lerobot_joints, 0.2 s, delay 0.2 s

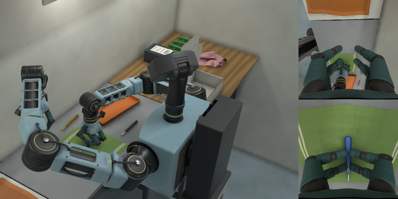R joints 76 26 -84 99 -102 92 74, 441 -51 3, -1 -1 -100, -100 3 1, 2, tips 19 -9 108, 19 9 108, -19 9 109, -19 -9 109. L joints 117 41 -96 88 -70 102 47, 492 188 230, 0 0 -100, 100 -3 0, 27, tips 19 22 131, 19 -22 131, -19 -22 131, -19 22 131. Torso joints 573. Base. Camera -365 991 1162, 38 -73 -57, -86 -50 7
{"right_j1.pos": 76.2, "right_j2.pos": 26.0, "right_j3.pos": -84.3, "right_j4.pos": 99.3, "right_j5.pos": -102.3, "right_j6.pos": 92.2, "right_j7.pos": 73.9, "right_grip.pos": 2, "right_thumb_x.pos": 18.6, "right_thumb_y.pos": -9.2, "right_thumb_z.pos": 108.3, "right_index_x.pos": 18.6, "right_index_y.pos": 9.3, "right_index_z.pos": 108.5, "right_middle_x.pos": -18.6, "right_middle_y.pos": 9.4, "right_middle_z.pos": 108.6, "right_ring_x.pos": -18.6, "right_ring_y.pos": -9.1, "right_ring_z.pos": 108.7, "left_j1.pos": 116.5, "left_j2.pos": 40.6, "left_j3.pos": -96.0, "left_j4.pos": 88.1, "left_j5.pos": -70.0, "left_j6.pos": 101.8, "left_j7.pos": 47.1, "left_grip.pos": 24, "left_thumb_x.pos": 18.6, "left_thumb_y.pos": 22.0, "left_thumb_z.pos": 131.3, "left_index_x.pos": 18.6, "left_index_y.pos": -21.5, "left_index_z.pos": 131.2, "left_middle_x.pos": -18.6, "left_middle_y.pos": -21.5, "left_middle_z.pos": 131.2, "left_ring_x.pos": -18.6, "left_ring_y.pos": 21.7, "left_ring_z.pos": 130.9, "t1.pos": 573.3, "forward.pos": 0.0, "left.pos": 0.0, "turn_left.pos": 0.0}

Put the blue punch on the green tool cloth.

{"right_j1.pos": 75.7, "right_j2.pos": 26.4, "right_j3.pos": -84.5, "right_j4.pos": 99.6, "right_j5.pos": -102.8, "right_j6.pos": 91.5, "right_j7.pos": 73.9, "right_grip.pos": 0, "right_thumb_x.pos": 18.6, "right_thumb_y.pos": 0.8, "right_thumb_z.pos": 100.3, "right_index_x.pos": 18.6, "right_index_y.pos": -5.7, "right_index_z.pos": 95.0, "right_middle_x.pos": -18.6, "right_middle_y.pos": -5.6, "right_middle_z.pos": 94.5, "right_ring_x.pos": -18.6, "right_ring_y.pos": 5.9, "right_ring_z.pos": 95.7, "left_j1.pos": 116.5, "left_j2.pos": 40.6, "left_j3.pos": -96.0, "left_j4.pos": 88.1, "left_j5.pos": -70.0, "left_j6.pos": 101.8, "left_j7.pos": 47.1, "left_grip.pos": 25, "left_thumb_x.pos": 18.5, "left_thumb_y.pos": 21.5, "left_thumb_z.pos": 131.1, "left_index_x.pos": 18.6, "left_index_y.pos": -21.9, "left_index_z.pos": 131.3, "left_middle_x.pos": -18.6, "left_middle_y.pos": -21.9, "left_middle_z.pos": 131.3, "left_ring_x.pos": -18.6, "left_ring_y.pos": 22.4, "left_ring_z.pos": 131.3, "t1.pos": 573.4, "forward.pos": -0.2, "left.pos": -0.2, "turn_left.pos": 0.0}
